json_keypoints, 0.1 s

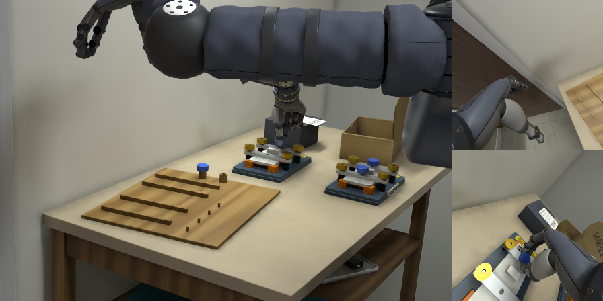R 468 -642 63, 0 0 -100, 7 -100 0, 19, tips 12 28 124, 25 60 125, 7 63 125, -10 42 56, -22 41 51. L 611 -4 357, 0 0 -100, -100 0 0, 96, tips 15 12 123, 21 -106 124, 4 -106 125, -13 -107 122, -28 -104 102. Base. Camera 72 1142 578, 28 -92 -29, -95 -30 6
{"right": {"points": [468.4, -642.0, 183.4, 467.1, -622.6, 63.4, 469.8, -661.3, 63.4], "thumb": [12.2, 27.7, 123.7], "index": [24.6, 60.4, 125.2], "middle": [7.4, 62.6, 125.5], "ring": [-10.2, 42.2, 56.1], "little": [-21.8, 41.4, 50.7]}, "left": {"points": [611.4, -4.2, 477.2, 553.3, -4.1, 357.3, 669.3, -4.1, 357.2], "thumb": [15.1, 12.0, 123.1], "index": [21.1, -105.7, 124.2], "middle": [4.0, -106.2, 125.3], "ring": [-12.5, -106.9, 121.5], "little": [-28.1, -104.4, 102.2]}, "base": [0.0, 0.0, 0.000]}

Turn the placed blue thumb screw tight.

{"right": {"points": [468.8, -641.3, 184.1, 468.2, -629.4, 64.1, 469.4, -653.0, 64.1], "thumb": [20.2, 53.7, 113.7], "index": [21.7, 48.0, 121.0], "middle": [5.4, 45.6, 117.5], "ring": [-10.6, 42.4, 55.8], "little": [-21.5, 41.4, 50.6]}, "left": {"points": [611.1, -3.6, 477.5, 553.1, -3.6, 357.5, 669.1, -3.6, 357.5]}, "base": [0.1, 0.0, 0.001]}
